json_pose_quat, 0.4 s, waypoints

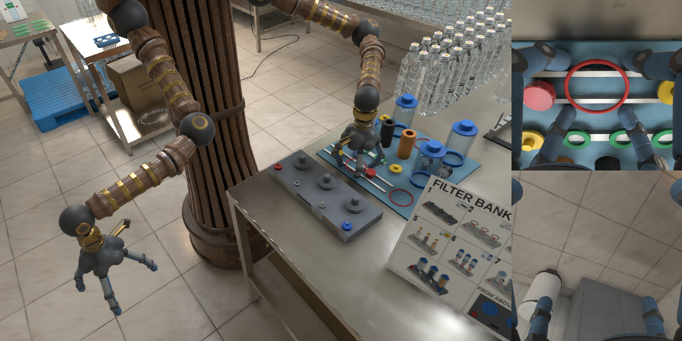R 625 -553 -7, 0 0 -100, 99 -17 0, 195, tips 0 -110 179, 109 0 179, 0 109 179, -109 0 179. L 602 353 26, 0 0 -100, -58 -82 0, 87, tips 0 54 179, 53 0 179, 0 -53 179, -53 0 179. Base. Camera 1322 -325 924, -68 26 -69, 43 90 -8
{"right": {"position": [0.625, -0.553, -0.007], "rotation": [0.001, 0.766, 0.643, 0.001], "gripper": 0.195, "thumb": [0.000, -0.110, 0.179], "index": [0.109, 0.000, 0.179], "middle": [0.000, 0.109, 0.179], "ring": [-0.109, 0.000, 0.179]}, "left": {"position": [0.602, 0.353, 0.026], "rotation": [0.000, 0.953, -0.303, 0.000], "gripper": 0.087, "thumb": [0.000, 0.054, 0.179], "index": [0.053, 0.000, 0.179], "middle": [0.000, -0.053, 0.179], "ring": [-0.053, 0.000, 0.179]}, "base": [0.000, 0.000, 0.000]}

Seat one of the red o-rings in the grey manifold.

{"right": {"position": [0.624, -0.553, -0.007]}, "left": {"position": [0.602, 0.353, 0.025], "rotation": [0.001, 0.954, -0.299, 0.001], "gripper": 0.075, "thumb": [0.000, 0.048, 0.179], "index": [0.048, 0.000, 0.179], "middle": [0.000, -0.048, 0.179], "ring": [-0.048, 0.000, 0.179]}}
